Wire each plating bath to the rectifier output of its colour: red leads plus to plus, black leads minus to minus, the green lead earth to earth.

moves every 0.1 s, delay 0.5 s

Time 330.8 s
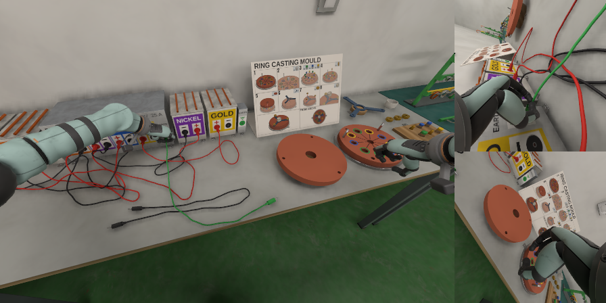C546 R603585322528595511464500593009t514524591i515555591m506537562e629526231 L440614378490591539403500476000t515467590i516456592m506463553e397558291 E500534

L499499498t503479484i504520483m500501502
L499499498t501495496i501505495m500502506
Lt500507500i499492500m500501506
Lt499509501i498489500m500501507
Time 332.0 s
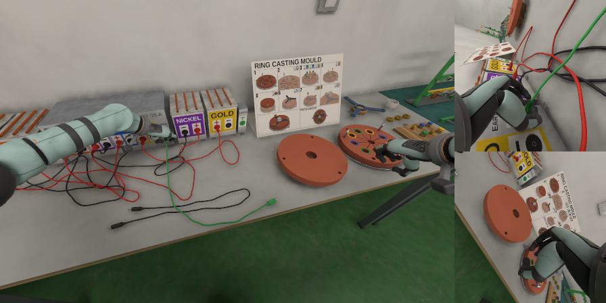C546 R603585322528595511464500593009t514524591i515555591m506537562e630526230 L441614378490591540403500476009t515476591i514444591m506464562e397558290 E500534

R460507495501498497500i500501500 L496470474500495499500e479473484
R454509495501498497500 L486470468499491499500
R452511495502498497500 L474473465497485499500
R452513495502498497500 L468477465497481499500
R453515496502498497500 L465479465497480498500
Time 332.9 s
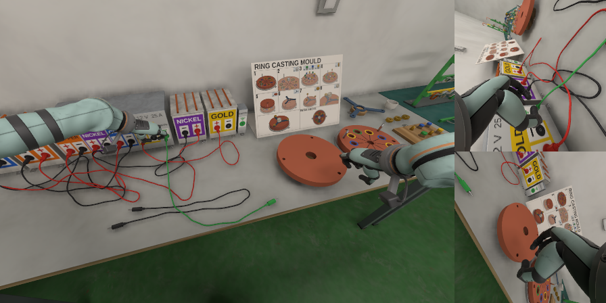C546 R580591321533593514461500592015t514521591i514559591m506537562e628526245 L435599363485592537408500461008t515475590i515445591m506464562e383543279 E500534

R458522495501498498500 L463489463498479498500
R460521495501498498500e457517540 L464492464498479498500
R467519496501498498500 L469493468498481499500
R476514497501499499500 L476495476498486499500
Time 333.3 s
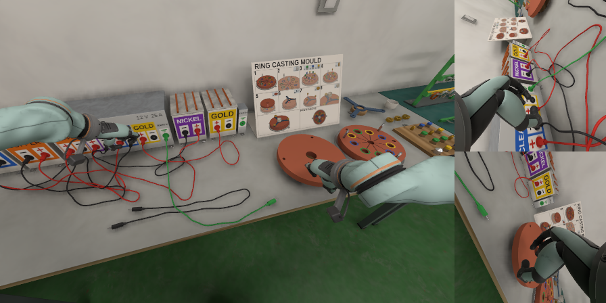C546 R560599319537591517457500590015t514521591i514559591m506537562e619529268 L419591348477593527425501434008t515475590i515445591m506464562e373533261 E500534

R486508497501499500500 L486497485499491499500
R495502499 L495498493499496500500
R500499499500500500500
R501499499
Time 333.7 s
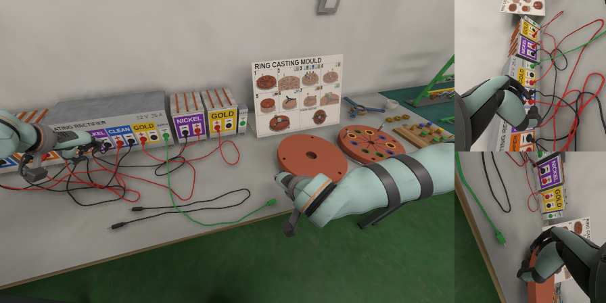C546 R541609318540589520455500589015t514521591i514559591m506537562e602537289 L403586332474595517450501414008t515475590i515445591m506464562e369527241 E500534

hold
hold
hold
hold
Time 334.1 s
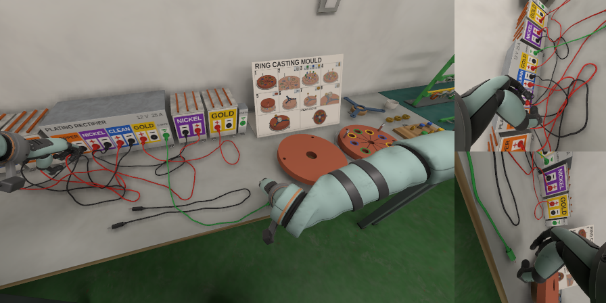C546 R534613317541588522453500588015t514521591i514559591m506537562e594541294 L396585325473596511463500407008t515475590i515445591m506464562e369525233 E500534

R502499499 L502498499
L503498500
hold
L501498499
R501498499
hold
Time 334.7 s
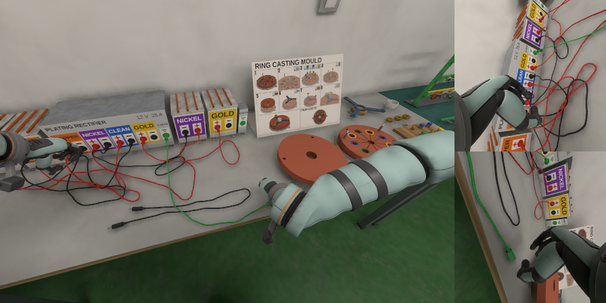C546 R534613317542588522453500588015t514521591i514559591m506537562e594541294 L396585325473596511463500407008t515475590i515445591m506464562e368525233 E500534

R501503500
R502512501
R502517501 L501498499
R502516500
R502514500
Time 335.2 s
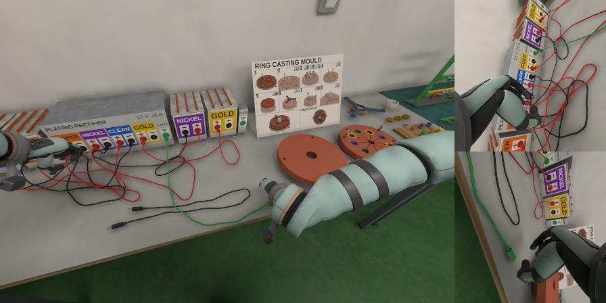C546 R534613317542588522453500588015t514521591i514559591m506537562e594541294 L396585325473596511463500407008t515475590i515445591m506464562e368525234 E500534

R501511500
R501510499
R501509499
R500507499
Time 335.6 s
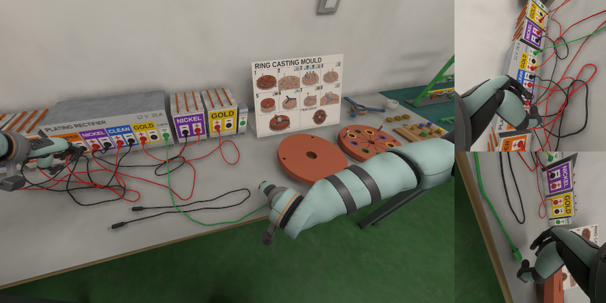C546 R535619318542588522453500589015t514521591i514559591m506537562e594545295 L396585325473596511463500407008t515475590i515445591m506464562e368525234 E500534

hold
hold
Rt501499500
hold
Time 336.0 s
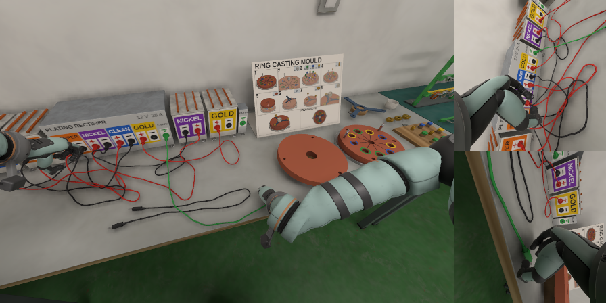C546 R535625318542588522453500589015t514521591i514559591m506537562e593549295 L396585325473596511463500407008t515475590i515445591m506464562e368525234 E500534

Rt501505500i500496501
Rt501505500
hold
Ri501495500
Ri501495500
Rt500501500
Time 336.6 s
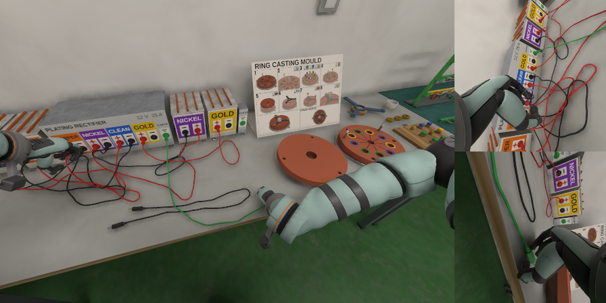C546 R535626319541588522453500588015t513520590i514558591m506537562e593551295 L396585325473596511463500407008t515475590i515445591m506464562e368525234 E500534

Rt500502500i500495500
Rt500502500
Rt500503501i500496501
Rt501498500i500500501
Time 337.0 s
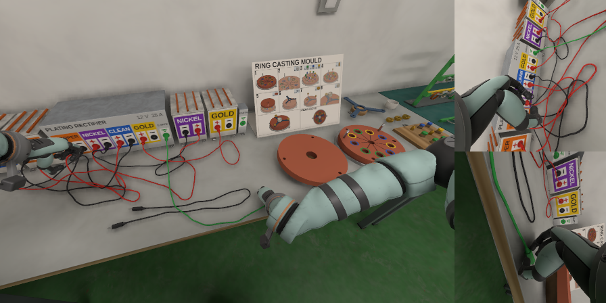C546 R534626319541588522453499589008t514525590i515555591m506537562e593551295 L396585325473596511463500407008t515475590i515445591m506464562e369525234 E500534

Rt501504498i501495498m500500499
Rt502509495i502490495m500500497
Rt502514493i503487493
R502500498m500500497
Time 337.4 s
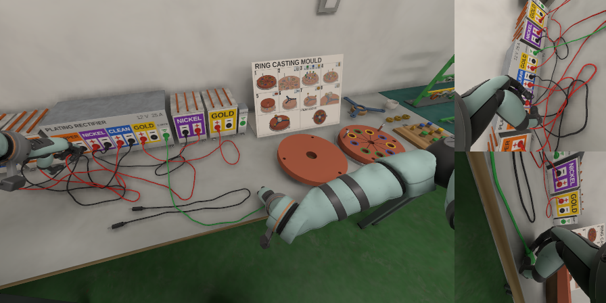C546 R534626319541588522453499588005t514526590i515551591m506537562e593551295 L396585325473596511463500407008t515475590i515445591m506464562e369525234 E500534

Rt502513494i503488494m500500497
hold
Ri503487494m500500497
hold
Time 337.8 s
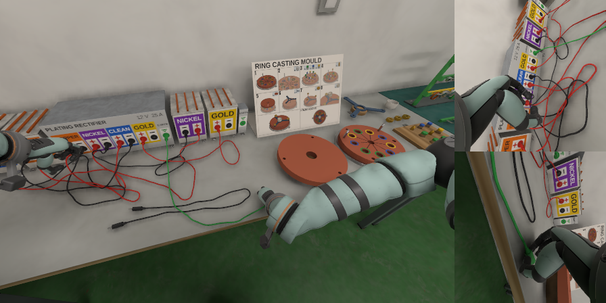C546 R535626318541588522453500588003t514528589i515549590m506537561e593551295 L396585325473596511463500407008t515475590i515445591m506464562e369525234 E500534

hold
Rt501513494m500500498
hold
hold
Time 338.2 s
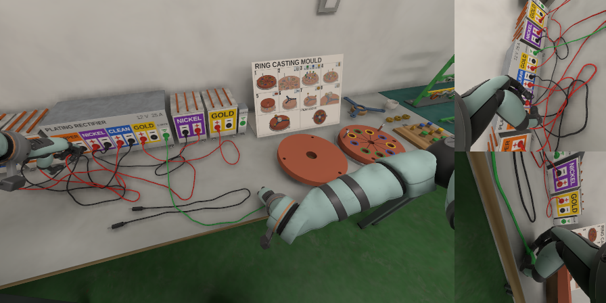C546 R535626318541588522453500588001t515529589i515549590m506537557e593551295 L396585325473596511463500407008t515475590i515445591m506464562e369525234 E500534

Rt501513493m500501499
hold
hold
R502491499t502519488i504482487
R502480499t503523484i505478483e502483499
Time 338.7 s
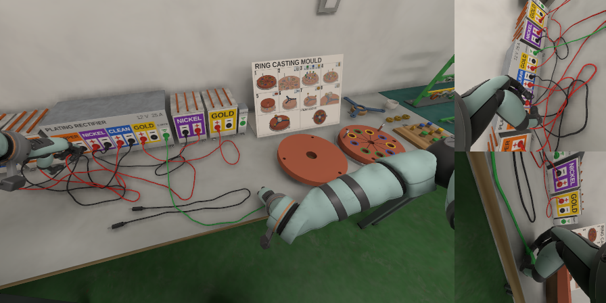C546 R535626318541588522453500588001t515529589i515548591m506537554e593551295 L396585325473596511463500407008t515475590i515445591m506464562e369525234 E500534

R505472500500498500500t503522486i505480485m500500499e506475496
R510469501500497500500t502518491i504483489m500501498e516475490
R520469504500494500500t501513494i503486492e529476479
R530471508500490500500t501512494i503488492e540475467
R538475509500487501500t501513493i503486491m500499501e545477456
R540477510499487501500t502516491i504484489
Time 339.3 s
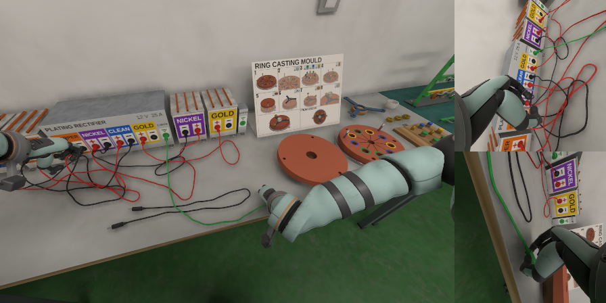C546 R535622318541588522453500588001t515529589i516548591m506538553e594547295 L396585325473596511463500407008t515475590i515445591m506464562e368525234 E500534

R539481510499487500500t502518489i504482487
R537484510500487500500t503521487i505480485
R529488507500490501500t503523485i505478483
R520492505500493501500t504525482i506477480
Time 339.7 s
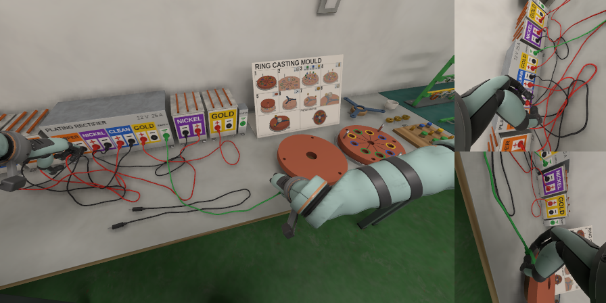C546 R543609321539588526445500583002t515529590i515548591m506539551e606536285 L396586325473596511463500407008t515475590i515445591m506464562e369525234 E500534

R510496502t503523484i505478481
Rt502520488i504480485m500501499
Rt502515491i504483488m500501498
Rt501511495i503487492m500501499
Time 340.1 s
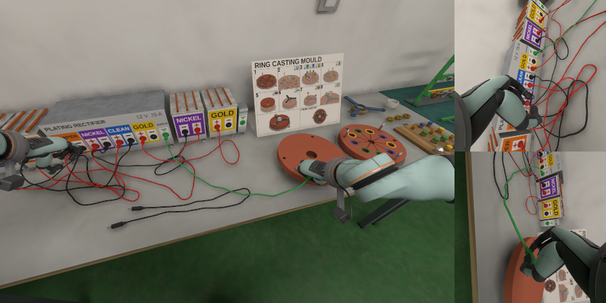C546 R560600325532589532429500570001t515529590i515548591m506538552e622528263 L396585325473596511463500407008t515475590i515445591m506464562e368525234 E500534

hold
Ri503487492m500499501
R500499499
hold
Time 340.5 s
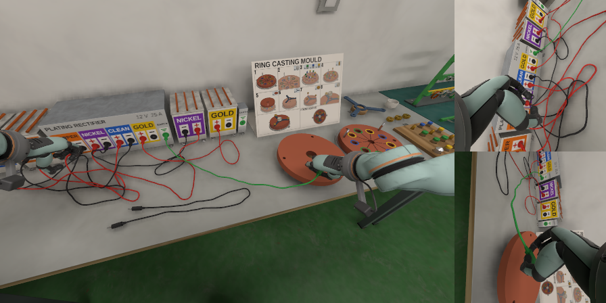C546 R565598327529589534425499566000t515530590i516548592m506538552e624527258 L396585325473596511463500407008t515475590i515445591m506464562e368525234 E500534

R500499499
hold
hold
hold
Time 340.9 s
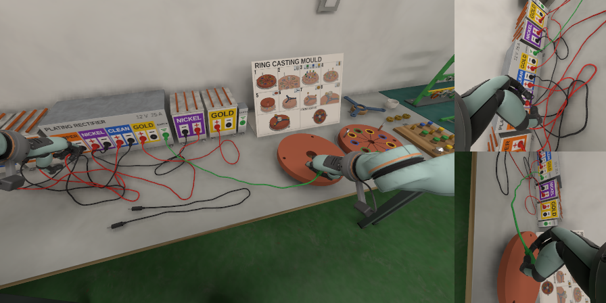C546 R565598327529589534425500566002t515529590i515548592m506539551e624527258 L396585325473596511463500407008t515475590i515445591m506464562e368525234 E500534

R500499499
B501500505
B502500516
B504500531
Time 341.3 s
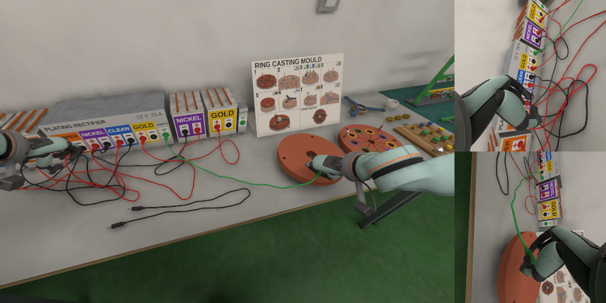C546 R565599327530589534425500566001t515529590i515548592m506538552e624527258 L396585325473596511463500407008t515475590i515445591m506464562e368525234 E500534

B505500544
B506499555
B508499563
B509500568
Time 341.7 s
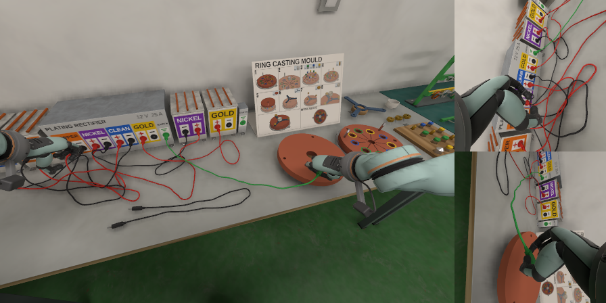C546 R565599327529589534425499566001t515529590i515548592m506538552e623528259 L396585325472596511463500407008t515475590i515445591m506464562e368525233 E500534

B509500570
B508500569
B507500564
B507500556
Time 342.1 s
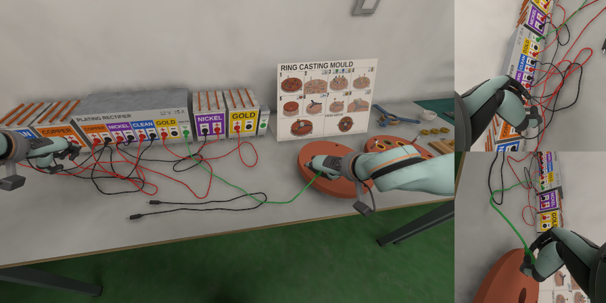C546 R565599327529589534425500566001t515529590i515548592m506538552e623528262 L396585325473596511463500407008t515475590i515445591m506464562e368525231 E500534

B506500546
B504500534
B502499519
hold
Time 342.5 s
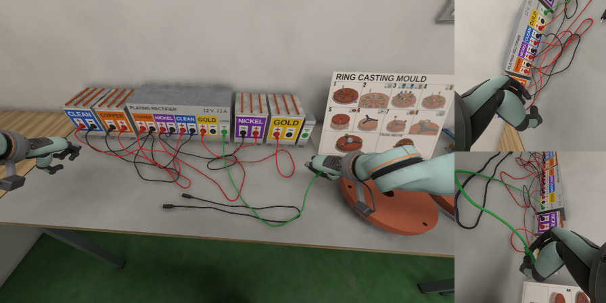C546 R565599327529589534425500566001t515529590i515548592m506538552e624527258 L396585325473596511463500407008t515475590i515445591m506464562e368525233 E500534

hold
hold
hold
hold
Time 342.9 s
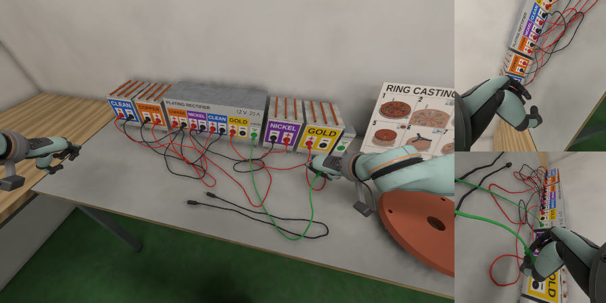C546 R565599327530589534425500566001t515529590i515548592m506538552e624527258 L396585325473596511463500407008t515475590i515445591m506464562e368525233 E500534

R510500503500496500500
R522502506499492500500
R533505509499489500500t500513493i503486491m500500501
R539508511499486501500t501516491i504484489
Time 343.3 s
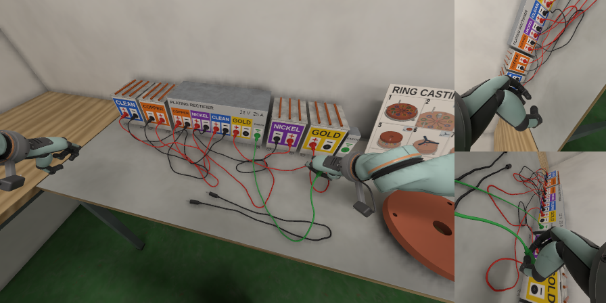C546 R565599327529589534425499566001t515529590i515548592m506538552e624528258 L396585325473596511463500407008t515475590i515445591m506464562e368525234 E500534

R537509512500486501500t502519489i505482486
R533509512501488499500t503521487i505480484
R532511511500489499500t504524484i506478481
R534513510499488500500t504525482i506477479
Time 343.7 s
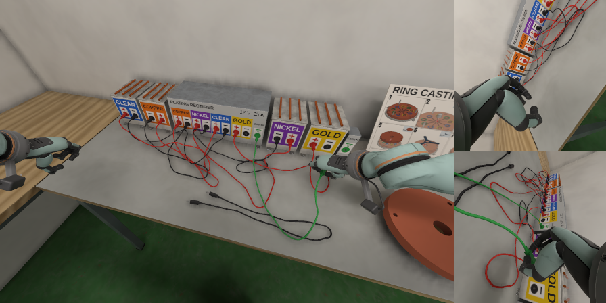C546 R570599328527590535421500561001t515529590i515548592m506538552e626527255 L396585325473596511463500407008t515475590i515445591m506464562e368525234 E500534

R533514510500487500500
R525512508501490500500
R516508504501493500500t503524483e502516505
R506502501
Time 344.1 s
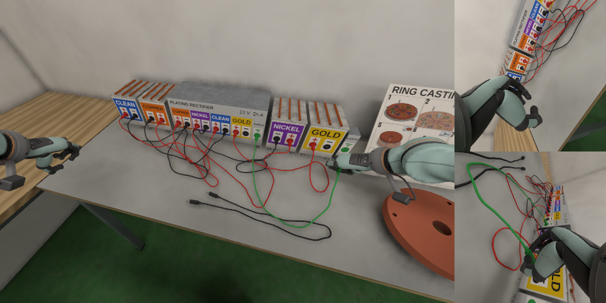C546 R585604334520590539410500545001t514529590i515548591m506538553e626527251 L396585325473596511463500407008t515475590i515445591m506464562e368525234 E500534

R501499499
R499498499500500500500t503522485i506478481
Rt502518489i505480485m500501499
Rt501514492i504484488m500501498
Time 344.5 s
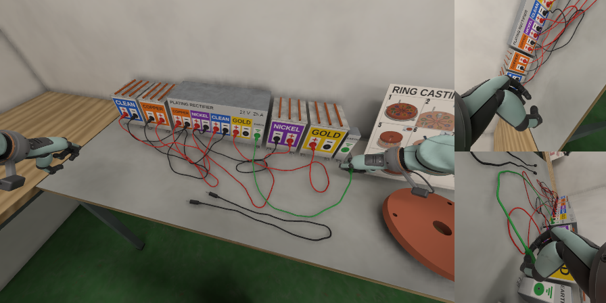C546 R599611339513590541404500529001t515530590i515548591m506538553e628535253 L396585325473596511463500407008t515475590i515445591m506464562e368525234 E500534

Rt500511494i503487491
Rm500499500
hold
R500498499
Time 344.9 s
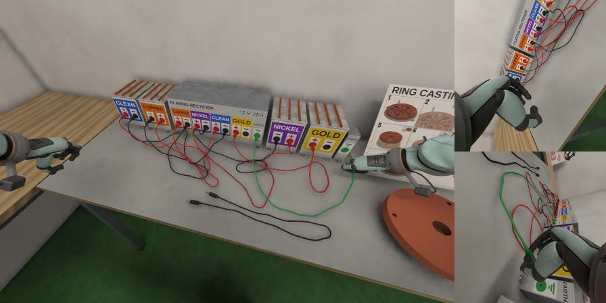C546 R601612339511590542403500526001t515530590i515548592m506538553e628538253 L396585325473596511463500407008t515475590i515445591m506464562e368525234 E500534

hold
hold
Rt501511495i503488492m500500501
Rt500509496i502489493
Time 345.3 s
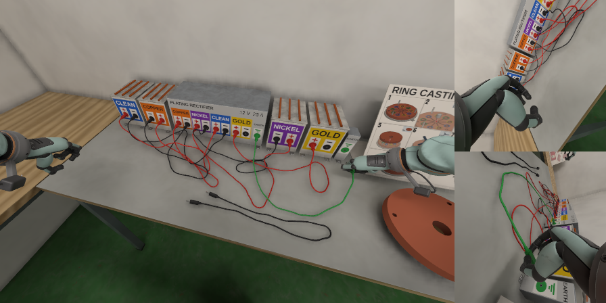C546 R600612339511590542403500526002t514529590i515548591m506538551e628538253 L396585325473596511463500407008t515475590i515445591m506464562e368525234 E500534

Rt500508497i502490494
hold
Rt501507497i499492495
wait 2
R502499509499503500500t501507497
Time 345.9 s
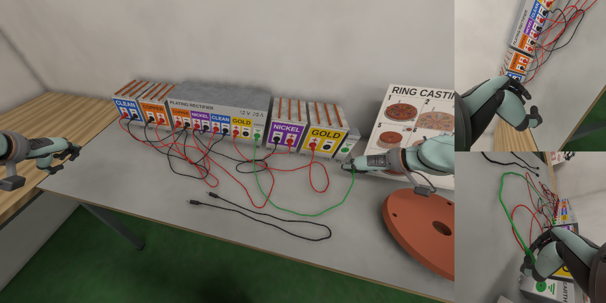C546 R601612339511590542403500526001t514529590i516548591m506537552e628538253 L396585325473596511463500407008t515475590i515445591m506464562e368525234 E500534

R505500519499506500500
R505501523499507500500e495514515
R505501523499508500500t501509496i502491495
R505501518500507500500t501510495i502490494
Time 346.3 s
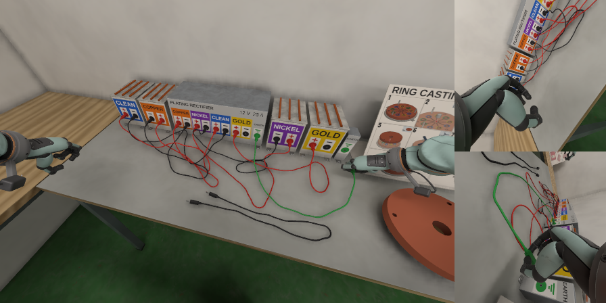C546 R601612339511590542403500526002t513528591i515548591m506538553e628538253 L396585325473596511463500407008t515475590i515445591m506464562e368525234 E500534

R504499513500504500500t502512494i503489493
R503498509500502500500t502511495i502490493
R502498507t501507497i501493496e497509507
R501499507e498512504
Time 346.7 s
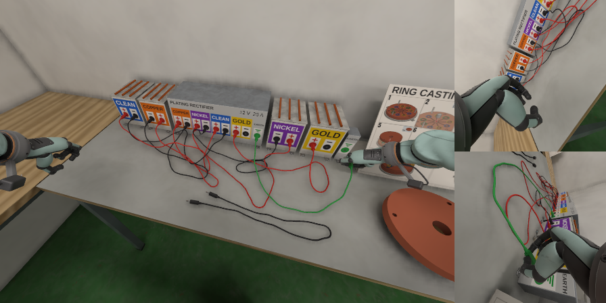C546 R603612347514591539406500534002t514528591i515548591m506538553e626541260 L396585324473596511463500407008t515475590i515445591m506464562e368525233 E500534

R502499506
R502499507
R502498507
Ri502492496
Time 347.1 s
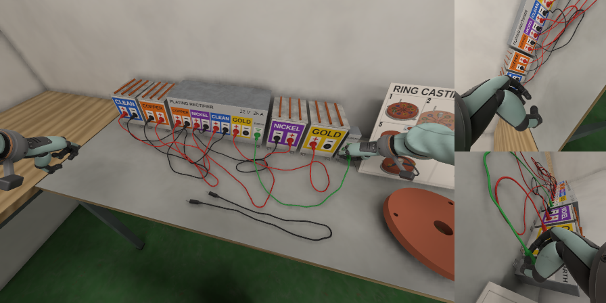C546 R604612353516591537408500539002t514528591i515548591m506538553e625543262 L396584324473596511463500407008t515475590i515445591m506464562e368525233 E500534

Rt501509496i502491495
Rt500511495i502490494
Rt501512494i502489493
Rt501514494i502488492
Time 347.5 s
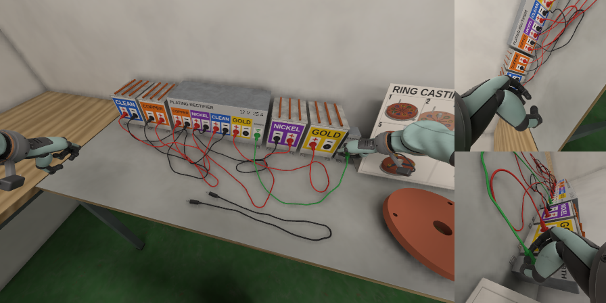C546 R605613356516591537408500539002t514528591i515548591m506538553e624547265 L396585325473596511463500407008t515475590i515445591m506464562e368525233 E500534

Rt501515493i503486491
hold
hold
hold
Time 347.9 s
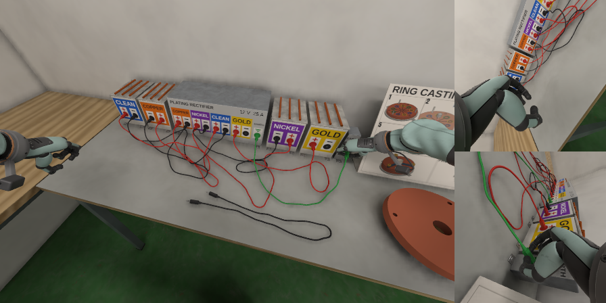C546 R605613357516591538408500539002t515528590i516548591m506538553e623547266 L396585325473596511463500407008t515475590i515445591m506464562e368525234 E500534

hold
R500498499
R499498495
R498499490
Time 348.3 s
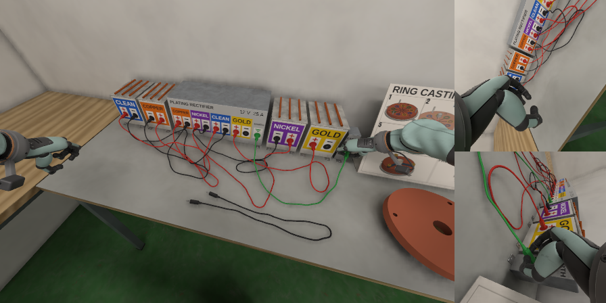C546 R606613357516591538408500539001t515529590i516548591m506538553e623547266 L396585325473596511463500407008t515475590i515445591m506464562e368525234 E500534

R497499488t500510495i502489493
R497498489t499506498i501493496
R498498493
hold
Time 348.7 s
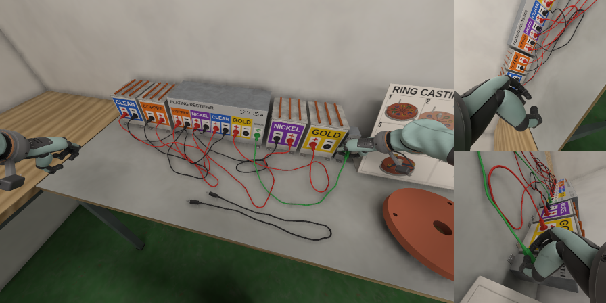C546 R605613357516591538408500539001t515529590i516548591m506538553e623547265 L396585325473596511463500407008t515475590i515445591m506464562e368525233 E500534

Rt501507497
hold
hold
hold
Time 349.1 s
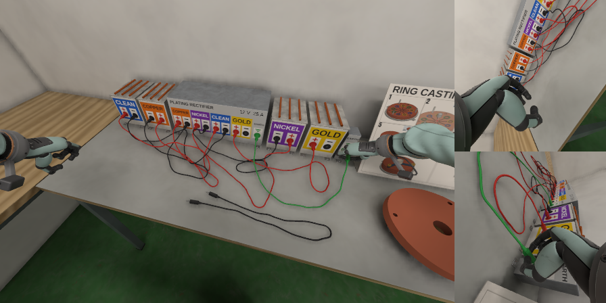C546 R604613353516591538408500539002t514528591i515548592m506538553e625545262 L396585325473596511463500407008t515475590i515445591m506464562e368525233 E500534

hold
hold
R500499500498497501500
R500499502496493502500
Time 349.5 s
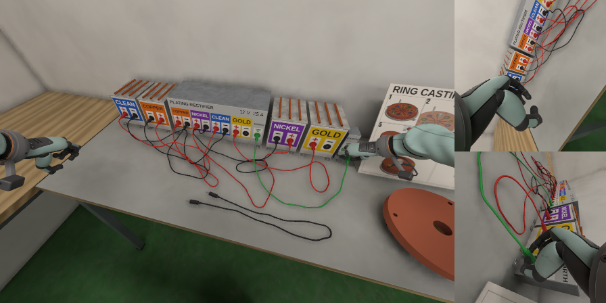C546 R604613353516591538408500539002t514528591i515548592m506538553e625545262 L396585325473596511463500407008t515475590i515445591m506464562e368525233 E500534

R501500504494491502500e492517514
R502500505494491502500e490520517
R502500505495493501500t502508496i502492494e489516517
R501499506497496500500t502510495i502490493e490511514
R501498506t502509496i502491495e492509511
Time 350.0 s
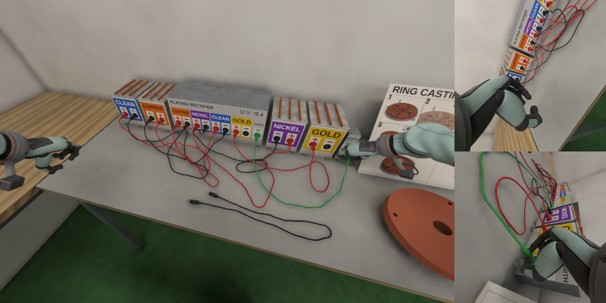C546 R604613353514592536407500536002t514528591i515548592m506538553e625546263 L396585325473596511463500407008t515475590i515445591m506464562e368525233 E500534

R501498506t501507497i501493496
R501498503
R500499501
Rt500508496i501492495
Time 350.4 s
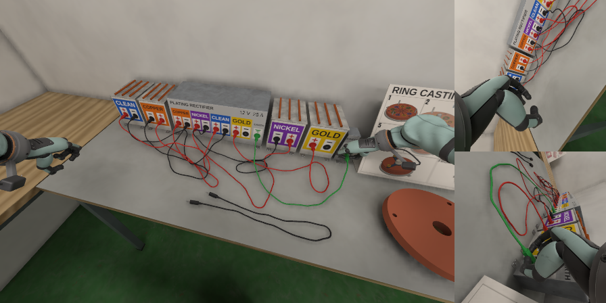C546 R605614356508595530403500524002t514528591i516548591m506538553e621553269 L396585325472596511463500407008t515475590i515445591m506464562e368525234 E500534

Rt501510495i502490494
Rt501511495i502489493
Rt501515492i502486490
R500497501t503524484i502479482m500500501
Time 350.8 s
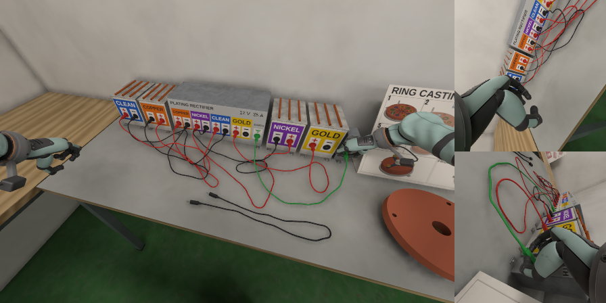C546 R605614358508595529403500524002t515528591i516548591m506538553e619555272 L396585325473596511463500407008t515475590i515445591m506464562e368525234 E500534

R501495503t504528478i505475476
R502495505e495507506
R502497505t504528478m500500499
R502497506i507474475
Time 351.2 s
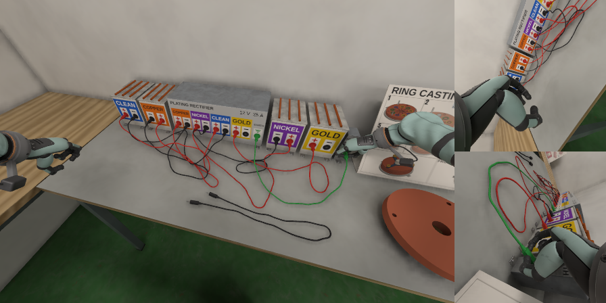C546 R605614358508595529403500524001t515528590i518548591m506538553e619556272 L396585325473596511463500407008t515475590i515445591m506464562e368525234 E500534

R502497507t503527479
R503498508e492507509
R503498509e491508509
hold
